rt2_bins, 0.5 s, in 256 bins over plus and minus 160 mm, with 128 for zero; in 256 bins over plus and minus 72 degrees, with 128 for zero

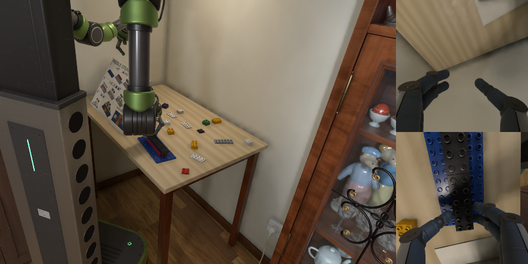R 338 -153 46, -3 3 -100, -74 67 4, 33, tips 0 -24 144, 12 26 147, -12 27 146. L 782 206 280, 37 1 -93, -35 93 -13, 44, tips 0 31 145, 12 -30 147, -12 -30 147. Base. Camera -706 -623 698, 85 20 -48, 28 -95 11

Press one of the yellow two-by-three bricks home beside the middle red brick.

0 129 127 145 128 128 128 167 128 123 129 128 132 128 128 131 129 128 128 128 128 128 128 165 128 128 128 128 128 128 128 128 128 128 128 128
